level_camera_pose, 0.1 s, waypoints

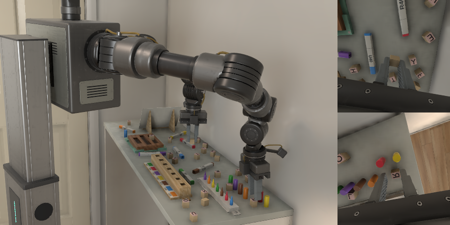R 286 555 1123, 10 100 2, 24 0 -97, 29. L 113 533 1576, 0 100 0, 100 0 6, 19. Base. Camera 597, 1 26 97, 100 -3 0
R571639531510600502524500403029 L528633644500600500600500506019 B500500500

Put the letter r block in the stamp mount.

R571639531510600502524499403029 L522628648500600500600500507008
